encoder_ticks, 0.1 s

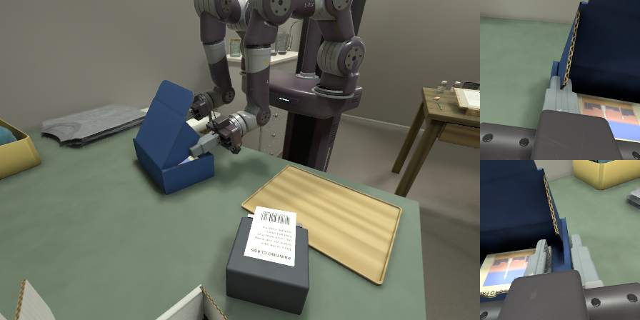R joints -21 50 19 128 19 -92 5, 498 -104 108, 97 1 -24, 1 -100 1, 30. L joints -19 31 53 99 18 -79 1, 525 104 97, 97 -1 -24, -1 -100 0, 2. Torso joints 662. Base. Camera 760 574 379, -55 -66 -52, -78 63 2
1813,2617,2263,3508,2270,998,2108,30,1835,2395,2656,3178,2254,1148,2061,2,662,0,0,2048

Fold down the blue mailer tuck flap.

1838,2552,2262,3582,2230,1027,2042,33,1835,2397,2657,3176,2253,1144,2063,0,662,0,0,2048
